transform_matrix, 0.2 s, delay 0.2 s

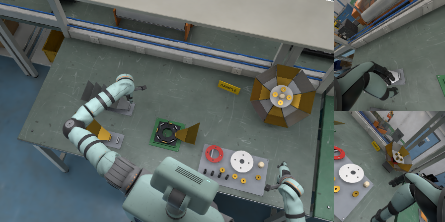R 393 -293 203, 0 0 -100, 97 25 0, 81, tips 13 -10 103, 17 85 106, 3 88 105. L 396 470 181, -26 -29 -92, -57 -72 39, 15, tips 12 -26 104, 20 -53 105, 5 -53 105. Base. Camera -157 -80 1718, 35 22 -91, 50 -87 -1
right matrix: -0.252 0.968 0.002 0.393 0.968 0.252 0.000 -0.293 -0.001 0.002 -1.000 0.203; gripper: 0.081; thumb: 0.013 -0.010 0.103; index: 0.017 0.085 0.106; middle: 0.003 0.088 0.105
left matrix: 0.778 -0.571 -0.260 0.396 -0.628 -0.723 -0.289 0.470 -0.023 0.388 -0.921 0.181; gripper: 0.015; thumb: 0.012 -0.026 0.104; index: 0.020 -0.053 0.105; middle: 0.005 -0.053 0.105
base: 0.000 0.000 0.000

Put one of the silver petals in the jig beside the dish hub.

right matrix: -0.252 0.968 0.002 0.393 0.968 0.252 -0.001 -0.293 -0.002 0.002 -1.000 0.202; thumb: 0.012 -0.010 0.103; index: 0.017 0.088 0.105
left matrix: 0.999 -0.045 -0.027 0.387 -0.052 -0.948 -0.314 0.570 -0.011 0.315 -0.949 0.181
